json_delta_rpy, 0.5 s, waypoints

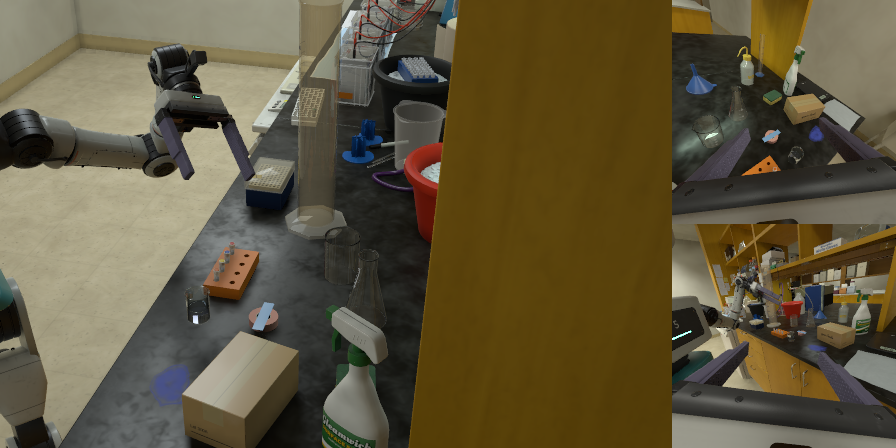R 451 -91 213, -9 98 -18, 97 5 -25, 128. L 370 497 253, 85 -5 -52, 15 -93 34, 128. Camera 1550 -61 935, -70 49 -52, 55 83 3

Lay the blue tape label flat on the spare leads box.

{"left": {"position": {"x": 75.5, "y": -25.5, "z": -61.3}, "rotation": {"roll": 11.3, "pitch": 17.2, "yaw": -24.2}}}
